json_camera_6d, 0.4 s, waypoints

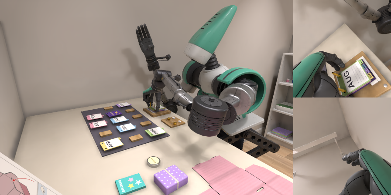R 0 -318 887, -15 -9 -98, -26 -96 13, 96, tips 15 -12 123, 21 106 124, 4 106 125, -13 107 122, -28 104 102. L 38 49 926, 0 94 34, 45 31 -84, 69, tips 15 -5 124, 24 -88 126, 6 -89 125, -10 -41 63, -21 -40 57. Base. Camera 362, -1 -95 -31
{"right": {"position": [0.000, -0.318, 0.887], "rotation": [0.952, -0.279, -0.123, -0.263, -0.956, 0.130], "gripper": 0.096, "thumb": [0.015, -0.012, 0.123], "index": [0.021, 0.106, 0.124], "middle": [0.004, 0.106, 0.125], "ring": [-0.013, 0.107, 0.122], "little": [-0.028, 0.104, 0.102]}, "left": {"position": [0.038, 0.049, 0.926], "rotation": [0.895, -0.150, 0.420, 0.446, 0.307, -0.841], "gripper": 0.069, "thumb": [0.015, -0.005, 0.124], "index": [0.024, -0.088, 0.126], "middle": [0.006, -0.089, 0.125], "ring": [-0.010, -0.041, 0.063], "little": [-0.021, -0.040, 0.057]}, "base": [0.000, 0.000, 0.000]}

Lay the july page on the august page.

{"right": {"position": [0.000, -0.318, 0.887], "rotation": [0.952, -0.279, -0.123, -0.263, -0.956, 0.130], "gripper": 0.096, "thumb": [0.015, -0.012, 0.123], "index": [0.021, 0.106, 0.124], "middle": [0.004, 0.106, 0.125], "ring": [-0.013, 0.107, 0.122], "little": [-0.028, 0.104, 0.102]}, "left": {"position": [0.037, 0.037, 0.922], "rotation": [0.895, -0.150, 0.419, 0.445, 0.307, -0.841], "gripper": 0.071, "thumb": [0.015, -0.004, 0.124], "index": [0.024, -0.089, 0.126], "middle": [0.006, -0.090, 0.125], "ring": [-0.010, -0.041, 0.064], "little": [-0.021, -0.039, 0.059]}, "base": [0.000, 0.000, 0.000]}
